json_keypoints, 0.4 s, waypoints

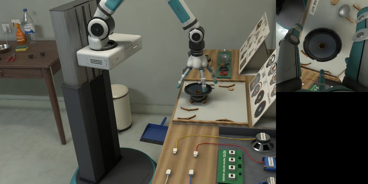R 514 140 111, 0 0 -100, 98 -20 0, 158, tips 0 -89 147, 112 -37 129, 52 72 147, -52 72 147, -112 -37 129. Base. Camera 1082 -1312 863, -48 75 -45, 86 50 -9
{"arm": {"points": [513.7, 139.9, 231.1, 426.3, 158.3, 111.3, 600.8, 122.4, 111.0], "thumb": [0.0, -88.8, 146.9], "index": [112.4, -36.8, 129.0], "middle": [52.2, 71.8, 146.8], "ring": [-52.2, 71.9, 146.9], "little": [-112.2, -36.6, 128.9]}, "base": [0.0, 0.0, 0.000]}

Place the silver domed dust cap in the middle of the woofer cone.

{"arm": {"points": [510.2, 166.6, 241.1, 434.3, 160.0, 121.4, 585.2, 174.0, 120.9], "thumb": [0.0, -73.7, 147.0], "index": [112.7, -37.0, 128.7], "middle": [42.6, 58.8, 147.0], "ring": [-42.4, 58.5, 147.1], "little": [-113.1, -36.6, 129.1]}, "base": [-0.6, -0.1, 0.000]}
